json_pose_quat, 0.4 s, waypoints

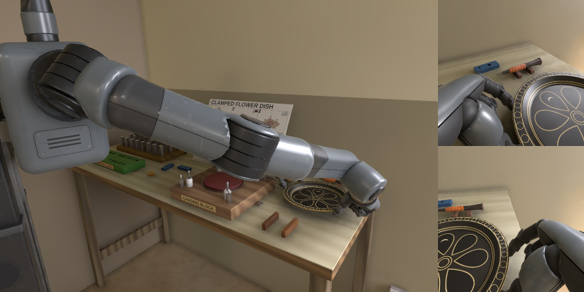R 719 -304 25, 2 57 -82, 99 -13 -7, 34, tips 15 12 124, 27 80 125, 6 44 75, -13 40 67. L 721 -87 24, 3 -57 -82, -99 -13 5, 33, tips 15 -12 124, 27 -80 125, 6 -44 75, -13 -40 67. Base. Camera 24 -760 469, 49 82 -29, 85 -52 -4
{"right": {"position": [0.719, -0.304, 0.025], "rotation": [0.221, -0.725, -0.620, -0.202], "gripper": 0.034, "thumb": [0.015, 0.012, 0.124], "index": [0.027, 0.080, 0.125], "middle": [0.006, 0.044, 0.075], "ring": [-0.013, 0.040, 0.067]}, "left": {"position": [0.721, -0.087, 0.024], "rotation": [0.216, 0.723, -0.622, 0.208], "gripper": 0.033, "thumb": [0.015, -0.012, 0.124], "index": [0.027, -0.080, 0.125], "middle": [0.006, -0.044, 0.075], "ring": [-0.013, -0.040, 0.067]}, "base": [0.000, 0.000, 0.000]}

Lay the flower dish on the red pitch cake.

{"right": {"position": [0.718, -0.301, 0.068], "rotation": [0.222, -0.724, -0.621, -0.203], "gripper": 0.033, "thumb": [0.019, 0.013, 0.124], "middle": [0.006, 0.044, 0.074]}, "left": {"position": [0.721, -0.089, 0.068], "rotation": [0.216, 0.722, -0.623, 0.209], "thumb": [0.019, -0.013, 0.124], "index": [0.026, -0.080, 0.125]}}
